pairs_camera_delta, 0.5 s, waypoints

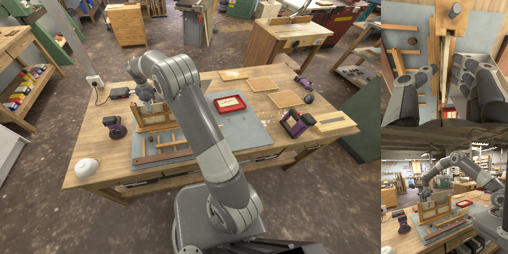R -252 -127 895, -2 53 85, -21 -83 52, 30, tips 0 -28 176, 30 26 178, 0 25 178, -30 25 178. Base. Head -11 53. Camera 847, 0 -60 -80

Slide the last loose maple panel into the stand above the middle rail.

position x=+1 y=-23 z=-32 grip=+1 thumb thumb_x=+0 thumb_y=-1 thumb_z=+0 index index_x=+0 index_y=+1 index_z=+0 middle middle_x=+0 middle_y=+1 middle_z=+0 ring ring_x=+0 ring_y=+1 ring_z=+0 | base forward=+0 left=+0 turn_left=+0.0
